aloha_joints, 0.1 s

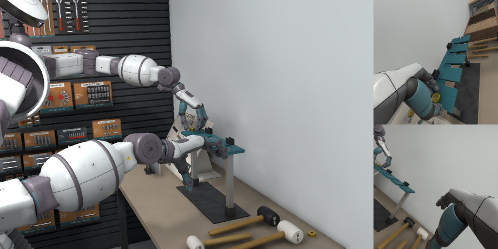R joints -16 57 29 130 52 -28 12, 563 -423 300, 55 15 -82, 79 21 57, 119, tips 21 -14 152, 30 130 154, 6 130 155. L joints 111 51 -101 98 88 -44 4, 766 177 291, -1 1 -100, -72 69 1, 35, tips 21 -30 153, 30 -86 154, 5 -85 154. Torso joints 512. Base. Camera 114 -1455 693, 35 91 -22, 93 -37 -4
[1.930, 0.891, -1.761, 1.705, 1.535, -0.776, 0.063, 0.29, 0.021, -0.030, 0.153, 0.030, -0.086, 0.154, 0.005, -0.085, 0.154, -0.287, 1.001, 0.501, 2.271, 0.905, -0.482, 0.206, 1.00, 0.021, -0.014, 0.152, 0.030, 0.130, 0.154, 0.006, 0.130, 0.155, 0.512, 0.000, 0.000, 0.000]

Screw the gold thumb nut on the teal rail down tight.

[1.987, 0.885, -1.837, 1.785, 1.259, -0.801, 0.553, 0.29, 0.022, -0.030, 0.153, 0.030, -0.086, 0.154, 0.005, -0.084, 0.154, -0.287, 1.001, 0.503, 2.271, 0.905, -0.482, 0.206, 1.00, 0.021, -0.014, 0.152, 0.030, 0.130, 0.154, 0.006, 0.130, 0.155, 0.512, 0.000, 0.000, 0.000]
